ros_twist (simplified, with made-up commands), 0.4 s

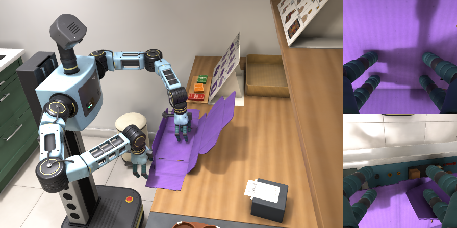R 394 -211 895, 0 26 -97, 2 97 26, 68, tips 18 -42 131, 19 42 131, -19 42 131, -19 -42 131. L 524 43 879, 8 0 -100, 3 100 0, 56, tips 19 36 131, 19 -36 131, -19 -36 131, -19 36 131. Base. Camera 736 -1126 1838, -18 80 -58, 98 18 -6

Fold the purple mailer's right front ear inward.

right_twist: {linear: {x: 0.119, y: 0.096, z: 0.005}, angular: {x: -0.14, y: 0.00, z: -0.01}}
right_gripper: {position: 0.068}
right_thumb: {thumb_x: 0.000, thumb_y: 0.000, thumb_z: 0.000}
right_index: {index_x: 0.000, index_y: 0.000, index_z: 0.000}
right_middle: {middle_x: 0.000, middle_y: 0.000, middle_z: 0.000}
right_ring: {ring_x: 0.000, ring_y: 0.000, ring_z: 0.000}
left_twist: {linear: {x: 0.000, y: 0.000, z: 0.000}, angular: {x: 0.00, y: 0.00, z: 0.00}}
left_gripper: {position: 0.064}
left_thumb: {thumb_x: 0.000, thumb_y: 0.000, thumb_z: 0.000}
left_index: {index_x: 0.000, index_y: -0.002, index_z: 0.000}
left_middle: {middle_x: 0.000, middle_y: 0.000, middle_z: 0.000}
left_ring: {ring_x: 0.000, ring_y: 0.000, ring_z: 0.000}
cmd_vel: {linear: {x: 0.000, y: 0.000}, angular: {z: 0.000}}
